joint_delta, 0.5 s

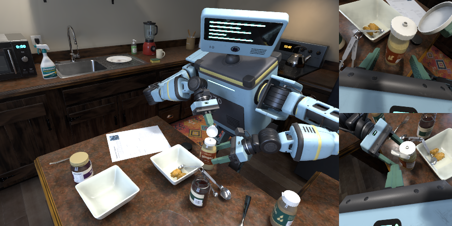R joints 93 9 -66 123 -124 76 32, 365 141 151, 23 72 -66, 95 -31 -1, 0. L joints 134 86 -125 139 -94 24 -6, 403 213 75, 46 -69 -56, -83 -56 2, 76. Torso joints 433. Camera 979 582 625, -56 -66 -49, -78 63 5

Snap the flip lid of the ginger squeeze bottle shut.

R500500500501499500501501 L447418505478327452678479
